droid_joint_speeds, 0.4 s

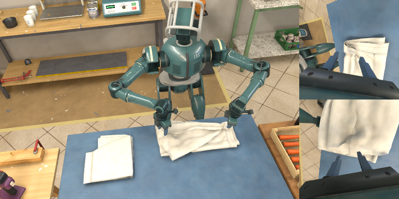R joints 85 47 -86 105 -93 91 118, 455 -202 83, 1 0 -100, 87 49 1, 49. L joints 101 34 -106 83 -68 97 117, 463 194 111, -33 5 -94, 88 -33 -33, 63. Torso joints 328. Base. Camera 1363 -295 1289, -70 2 -72, 10 99 -6

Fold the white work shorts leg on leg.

[-0.07, -0.02, -0.03, -0.02, -0.07, -0.06, 0.25, 0.56, -0.12, -0.20, -0.04, -0.45, 0.20, 0.19, 0.20, 0.39, 0.000, 0.000, 0.000, 0.000]
